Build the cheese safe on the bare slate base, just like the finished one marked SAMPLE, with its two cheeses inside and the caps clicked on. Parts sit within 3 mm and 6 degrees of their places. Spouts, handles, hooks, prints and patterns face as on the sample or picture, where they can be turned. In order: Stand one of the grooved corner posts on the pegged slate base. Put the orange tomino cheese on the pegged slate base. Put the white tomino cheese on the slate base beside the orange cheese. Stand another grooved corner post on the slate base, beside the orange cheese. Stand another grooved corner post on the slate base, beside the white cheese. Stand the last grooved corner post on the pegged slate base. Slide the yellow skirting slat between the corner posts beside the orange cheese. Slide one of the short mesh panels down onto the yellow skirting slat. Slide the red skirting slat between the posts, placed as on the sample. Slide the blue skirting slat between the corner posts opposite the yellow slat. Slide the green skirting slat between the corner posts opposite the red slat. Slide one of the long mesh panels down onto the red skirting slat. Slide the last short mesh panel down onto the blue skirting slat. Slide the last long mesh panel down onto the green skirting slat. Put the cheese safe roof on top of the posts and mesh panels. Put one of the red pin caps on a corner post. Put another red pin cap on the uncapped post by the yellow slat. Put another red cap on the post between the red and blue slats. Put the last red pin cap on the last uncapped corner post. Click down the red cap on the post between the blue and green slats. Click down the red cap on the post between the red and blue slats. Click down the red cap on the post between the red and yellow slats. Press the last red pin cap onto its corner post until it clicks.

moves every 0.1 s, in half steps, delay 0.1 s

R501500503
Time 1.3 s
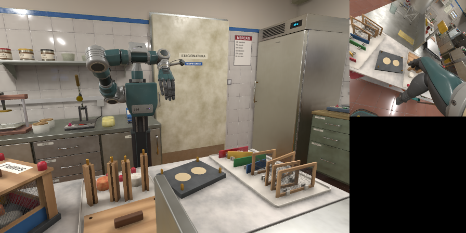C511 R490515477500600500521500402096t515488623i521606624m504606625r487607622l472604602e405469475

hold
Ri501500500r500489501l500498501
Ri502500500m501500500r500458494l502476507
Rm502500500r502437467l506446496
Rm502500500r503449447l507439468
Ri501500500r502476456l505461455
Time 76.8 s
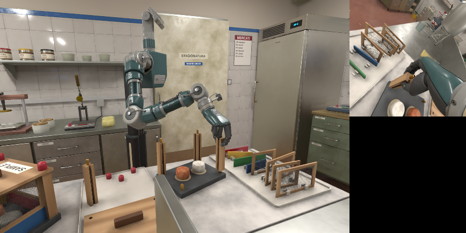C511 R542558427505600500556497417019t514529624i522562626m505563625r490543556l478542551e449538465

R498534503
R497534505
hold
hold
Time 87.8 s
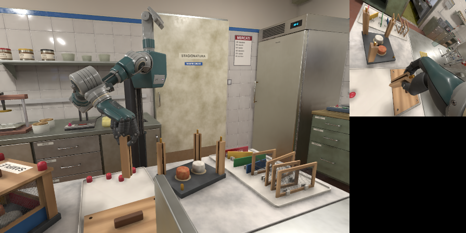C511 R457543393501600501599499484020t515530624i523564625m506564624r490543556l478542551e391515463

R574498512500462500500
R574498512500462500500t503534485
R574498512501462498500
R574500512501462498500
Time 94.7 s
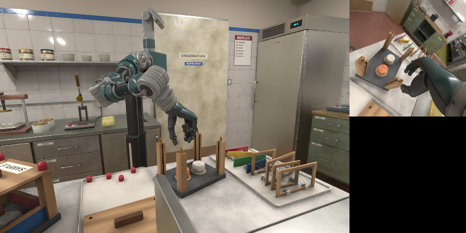C511 R501544399501600501583498556035t515522624i524571625m506571625r490541566l479539559e425505439

R497486505
R498494503
hold
hold
hold
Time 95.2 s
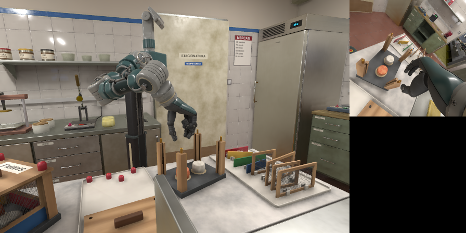C511 R501541399501600502583498556035t515522624i524571625m506571625r490541566l479539559e425504438

hold
B503503496
B510511486
B521522471
B531532457
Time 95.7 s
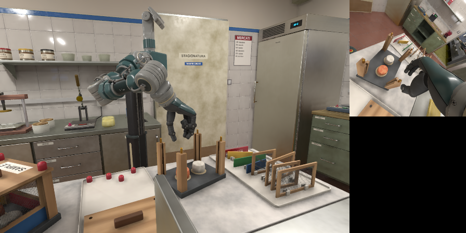C511 R499541399501600502584498555035t515522624i524571625m506571625r490541566l479539559e425504440

B538538448
B541541445
B540540446
B535535453
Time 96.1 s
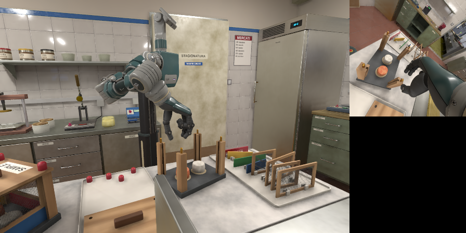C511 R497541400501600501591498542035t515522624i524571625m506571625r490541566l479539559e429504450

B526526463
B515515478
B506506490
B505509490
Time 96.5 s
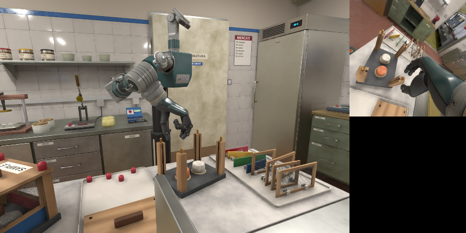C511 R496541400501600501595498531035t515522624i524571625m506571625r490541566l479539559e432504459

B511521477
B520535462
B527545452
B531550448
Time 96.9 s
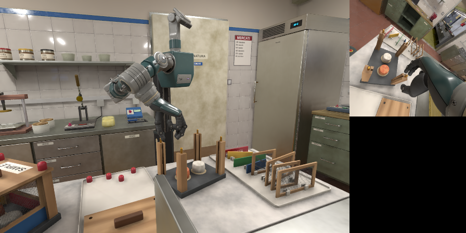C511 R491542402502600501597498525035t515522624i524571625m506571625r490541566l479539559e434504465

B531549447
B527543452
B521534462
B513522475
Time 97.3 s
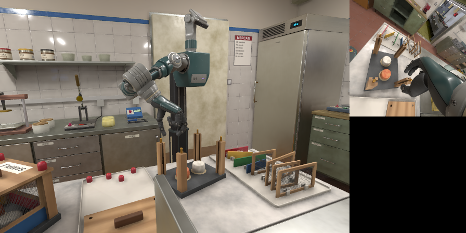C511 R492541410501600501599499510035t515522624i524571625m506571625r490541566l479539559e443504480

hold
hold
hold
hold
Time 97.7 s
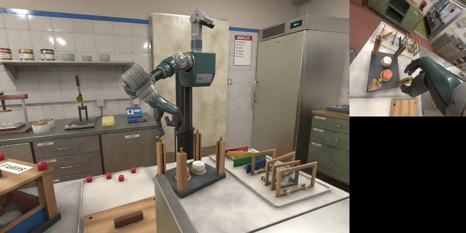C511 R490541412502600501600498506035t515522624i524571625m506571625r490541566l479539559e445504484

hold
hold
hold
hold
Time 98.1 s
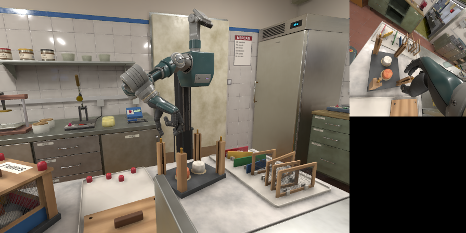C511 R490541411502600501600498506035t515522624i524571625m506571625r490541566l479539559e445504484

hold
R500498504
R504496505t500502500i500497500m500497500
R511486509t500504500i500495500m500495500
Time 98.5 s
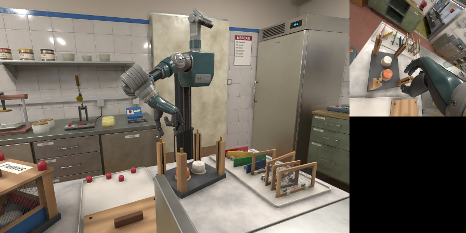C511 R490541411502600501600498506035t515522624i524571625m506571625r490541566l479539559e445504484

R521476515500504500500t500504500i500495500
R542478530500512500500t500504500i500495500m500495500
R561488542500520500500t500503500i500495500m500495500
R570498547498530499500t500503500
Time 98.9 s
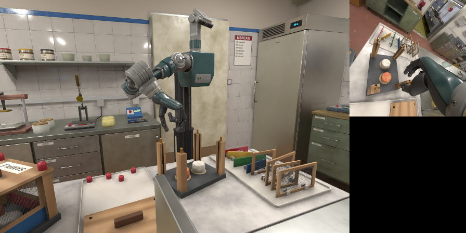C511 R495538414502600501600498502025t515526624i524566625m506566625r490541566l479539559e443504486

R573506546498536499500t500504500
R573512546498538499500t500503499i500498499m500499499
R573514546499538497500t501513497i499493498m500493498r500500498l500500499
R571514545499538497500t500501500i500499500m500499500r500499500l500499500
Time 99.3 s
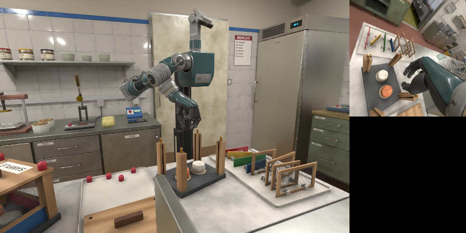C511 R510539424502600500597498477017t515530624i524562625m506562625r490541566l479539559e439507492

R570518547498538499500t501509498i499496499m500496499r500500498l500500499
R570518547498540499500t499495502i501504501m500504501r500500501l500500501
R572520548501540498500
R571520545501538498500
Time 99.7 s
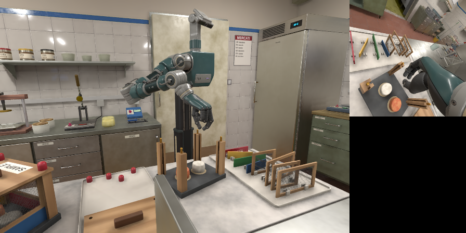C511 R525543433502600498587497450007t516537623i523558624m506559624r490540565l478539559e440512495

R571520545498538499500
R571522545498538499500
R569522544498538499500e573572511
R569522544497538501500
